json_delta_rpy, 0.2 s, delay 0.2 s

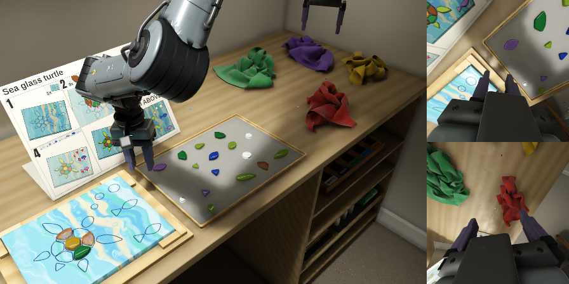R 130 -320 255, 0 0 -100, -94 -34 0, 94. L 270 354 75, -7 -4 -100, -85 -51 8, 36. Base. Camera -329 829 708, 49 -63 -61, -79 -61 -1

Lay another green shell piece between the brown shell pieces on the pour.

{"left": {"position": {"x": -0.9, "y": -40.4, "z": -7.3}, "rotation": {"roll": 0.6, "pitch": -0.7, "yaw": 6.3}}}
